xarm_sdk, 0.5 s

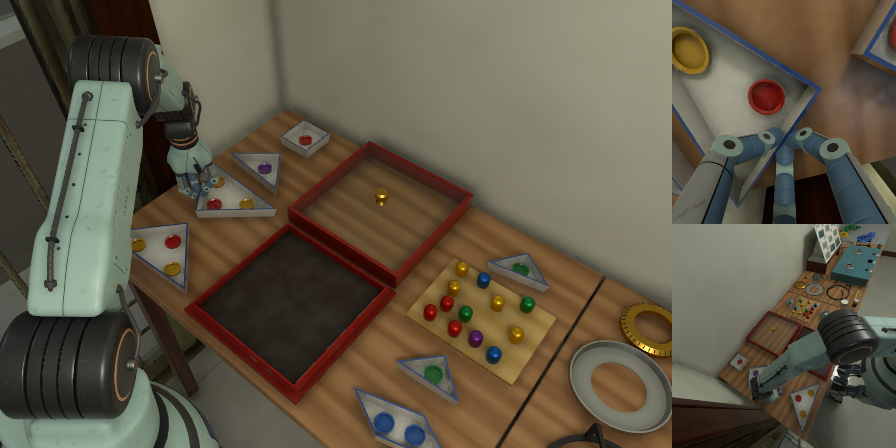R 429 405 26, 0 0 -100, -65 76 0, 0, tips 0 -9 146, 5 4 146, -6 4 145. Base. Camera -60 -417 920, 51 43 -75, 63 -77 -1
arm.set_servo_cartesian([429.2, 405.3, 25.6, -179.9, 0.2, -139.5])
arm.set_gripper_position(0)
arm.move_thumb(0.0, -9.2, 146.1)
arm.move_index(4.7, 4.1, 145.7)
arm.move_middle(-5.6, 4.2, 145.3)
base.move(0.0, 0.0, 0.0)

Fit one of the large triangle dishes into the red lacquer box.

arm.set_servo_cartesian([425.7, 393.2, 84.3, -175.3, 0.4, -144.8])
arm.set_gripper_position(203)
arm.move_thumb(0.0, 18.3, 127.6)
arm.move_index(-25.3, -13.9, 115.9)
arm.move_middle(24.6, -14.4, 117.2)
base.move(-0.1, -0.1, 0.0)
